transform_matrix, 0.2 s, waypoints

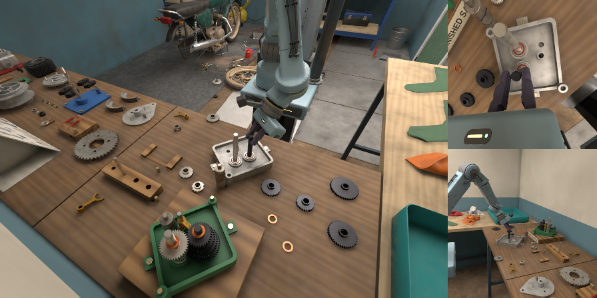R 565 108 107, 44 -36 -82, -62 -78 1, 20. Base. Camera 1006 273 538, -60 -35 -72, -48 88 -3
matrix: 0.645 -0.623 0.443 0.565 -0.508 -0.782 -0.360 0.108 0.571 0.007 -0.821 0.107; gripper: 0.020
base: 0.000 0.000 0.000

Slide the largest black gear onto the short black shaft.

matrix: 0.644 -0.623 0.444 0.565 -0.509 -0.782 -0.360 0.109 0.571 0.006 -0.821 0.127; gripper: 0.028
